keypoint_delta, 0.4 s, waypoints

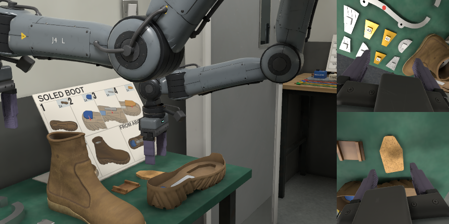R -47 404 1160, 0 100 0, 38 0 92, 72. L -358 212 796, 0 100 0, 35 0 94, 94. Base. Camera 473, -1 23 97, 100 2 0

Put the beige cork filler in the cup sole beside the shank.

R498502502498500501502500499 L500500500 B500500500
